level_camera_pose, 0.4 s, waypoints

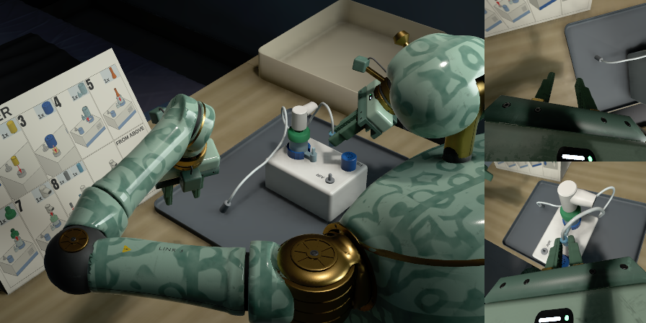R 159 909 1267, -71 70 9, 12 0 99, 13. L -129 908 1100, -12 94 31, 93 0 36, 40. Base. Camera 1053, -2 61 79, 100 2 0
R540727567429570509512500599013 L468727525488594531593500536040 B500500500

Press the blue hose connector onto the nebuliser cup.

R540727567429570509512500599000
